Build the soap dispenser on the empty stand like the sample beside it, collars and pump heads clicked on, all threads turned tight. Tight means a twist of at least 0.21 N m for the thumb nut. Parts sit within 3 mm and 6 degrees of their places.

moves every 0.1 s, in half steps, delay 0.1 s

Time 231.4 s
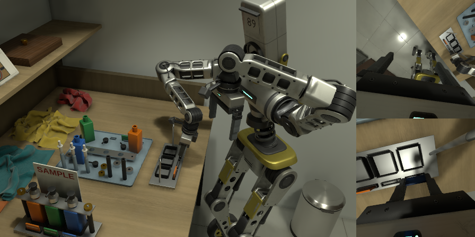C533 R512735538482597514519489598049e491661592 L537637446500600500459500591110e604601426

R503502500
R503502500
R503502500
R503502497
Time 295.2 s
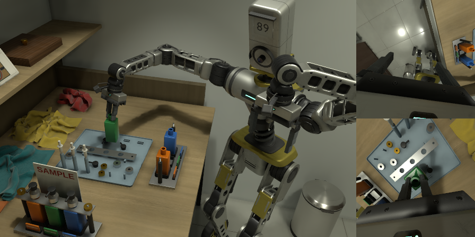C533 R438701547487597478413499549022e491649614 L569637432500600500433500574110e638601434

R625502447499414499500
R627500448499414499500
R627500448500414497500
R626502450501414499500
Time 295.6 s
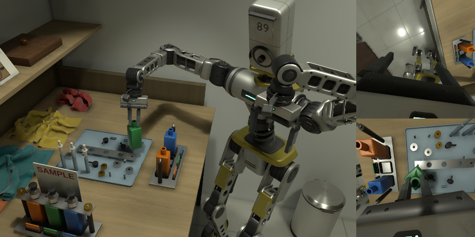C533 R466701535503597475401499486022e492650616 L569637432500600500433500574110e638601434

R623502450500416497500
R613504457500426497500e477490463
R594508464500436497500e476486459
R569510473499452499500
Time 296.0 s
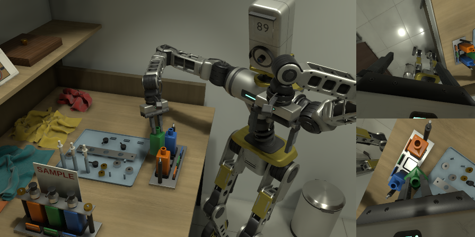C533 R492703525518597482427500432022e487648608 L569637432500600500433500574110e638601434

R545510483499468499500
R523510491500484500500
R508508497
hold
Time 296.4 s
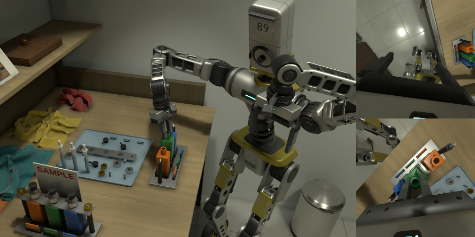C533 R496704524519597483434500425022e485648605 L569637432500600500433500574110e638601434

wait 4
R499502499
R499506499
R499510499499500499500
R497512500
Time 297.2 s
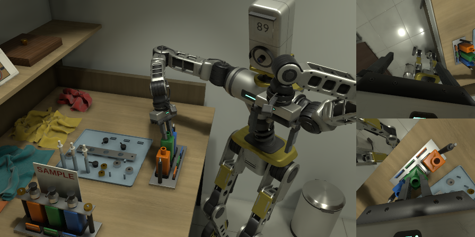C533 R496705523519597483434500425022e485648605 L569637432500600500433500574110e638601434

R497512500
R500510500
R501510499
R500512500
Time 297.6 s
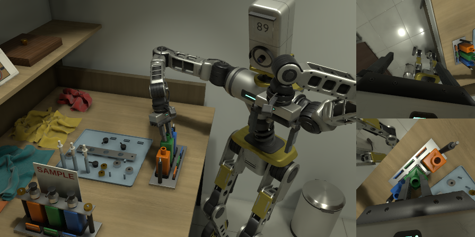C533 R496708523520596483434500425022e485649605 L569637432500600500433500574110e638601434

R500512500
R500510500
R500510500
R500512500
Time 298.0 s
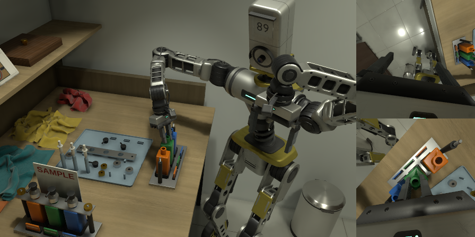C533 R496711523520596483434500425022e485649605 L569637432500600500433500574110e638601434

R500510500
R500506500
hold
hold
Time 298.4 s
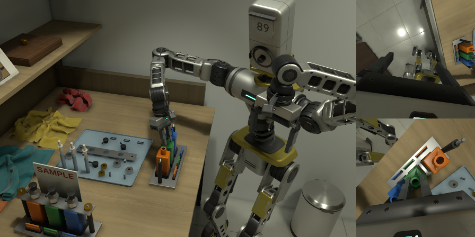C533 R496712523520596483434500425022e485650604 L569637432500600500433500574110e638601434

R500500500
hold
hold
hold
R500500500500500500511
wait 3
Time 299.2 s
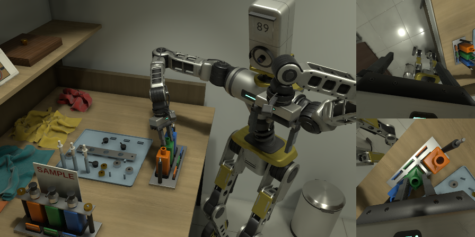C533 R496712523520596483434500425033e485650604 L569637432500600500433500574110e638601434

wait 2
R500488500
R499472501
R496450501500504500500
R490436501501512501503
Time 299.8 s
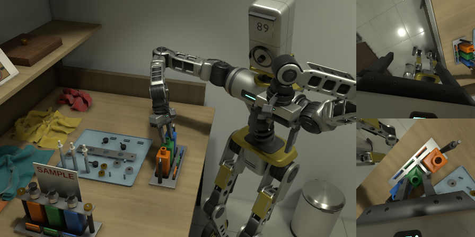C533 R495706523520596482433500426033e486648605 L569637432500600500433500574110e638601434

R473438504504528501500
R453452507504546501504
R432482509506568503500
R415514515509586506504
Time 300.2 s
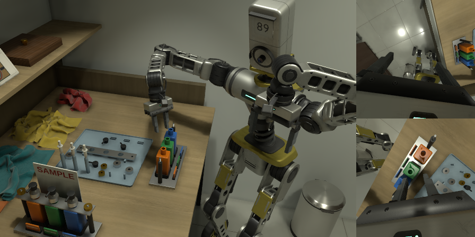C533 R486696525511597480412501453040e487647607 L569637432500600500433500574110e638601434

R405540516510598504500
R401554518510604501505e496502490
R401560521511604500500
R401562521510604499503
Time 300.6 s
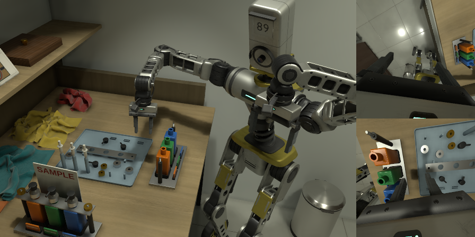C533 R462708529496599487407501536052e486648606 L569637432500600500433500574110e638601434

R404566520510604496500
R404566520508604494500
R405564519507604493500e478510445
R408564519506602491500e477510438
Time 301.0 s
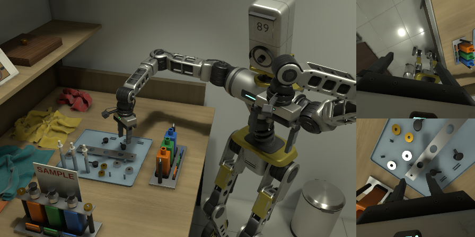C533 R443721534495600497452501588052e482650596 L569637432500600500433500574110e638601434

R417560516504594493500
R431556513503580494500
R449546509501558496500
R468534504499538499500
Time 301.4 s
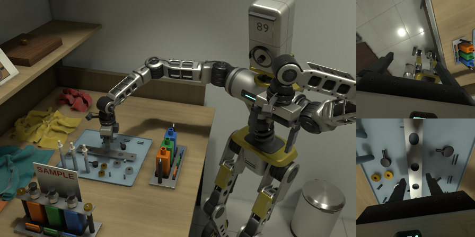C533 R428732537500600501510499600052e478655583 L569637432500600500433500574110e638601434

R482522502499520499500
R493512501500508500500
R499504499
hold
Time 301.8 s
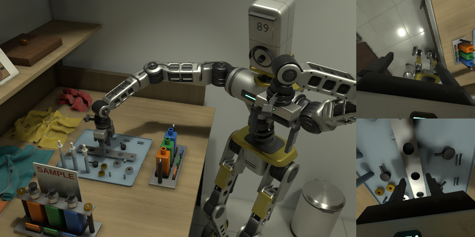C533 R426736537500600501520499598052e478657581 L569637432500600500433500574110e638601434

hold
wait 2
R500512500
R500522500
R501524499497500500500
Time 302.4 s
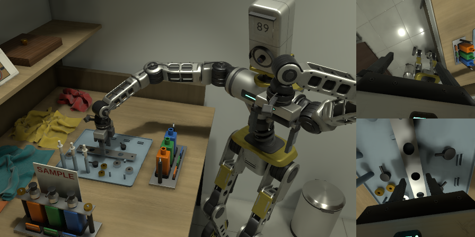C533 R426737537500600501519499598052e478658580 L569637432500600500433500574110e638601434

R500518497
R499512501
hold
R500500500
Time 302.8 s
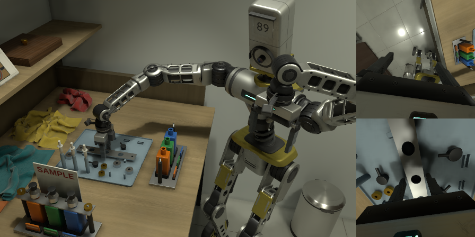C533 R425741537500600499520501598052e478660580 L569637432500600500433500574110e638601434

R500498500500500500481
hold
R500500500
hold
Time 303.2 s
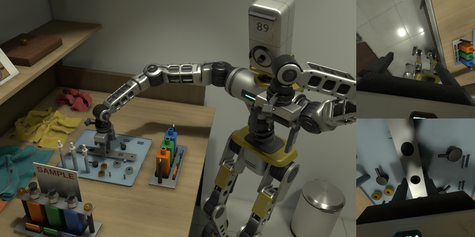C533 R425741537500600499520501598042e478660580 L569637432500600500433500574110e638601434

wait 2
R501486499
R506472500500496500500
R518450496496482501500
R540436491493468501500
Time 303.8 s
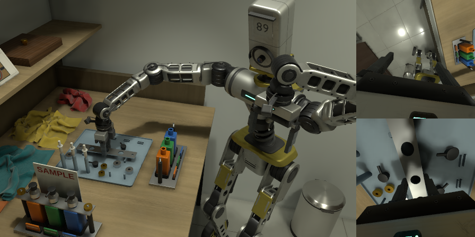C533 R428733536500600498510503599042e478657583 L569637432500600500433500574110e638601434

R565426485489448500500
R588424480484430496500
R604428477482416493500
R617432475480408492500
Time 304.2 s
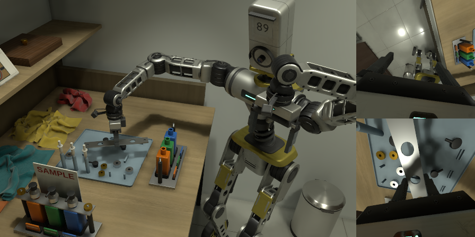C533 R445720533505599489464512593042e482651598 L569637432500600500433500574110e638601434

R623434475482404487500
R620434478484406485500e509484514
R610442482489414483500
R596454485491426483500
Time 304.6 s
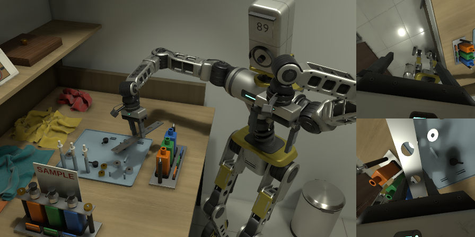C533 R473705528526596488413528541042e484649603 L569637432500600500433500574110e638601434

R573470488494444486500
R548484494497462492500
R525496497499480496500
R508502497
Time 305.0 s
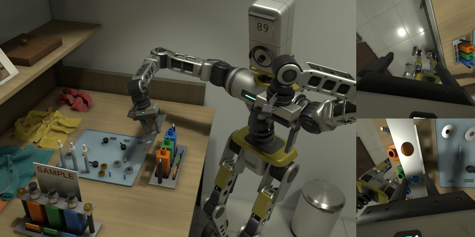C533 R482703527533594493408534518042e483648600 L569637432500600500433500574110e638601434

R501502499
R500500500
hold
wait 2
R511498497
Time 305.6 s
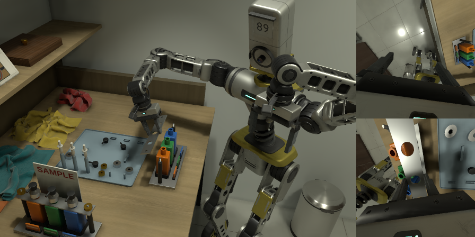C533 R482703527533594493408534518042e483649600 L569637432500600500433500574110e638601434

R525500494
R541502493500498497500
R551504491
R545506491
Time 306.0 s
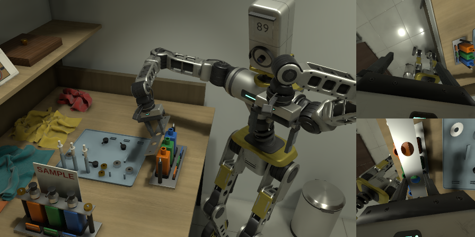C533 R489704525534594494408535517042e483649600 L569637432500600500433500574110e638601434

R530506493
R514502497
hold
R500498500
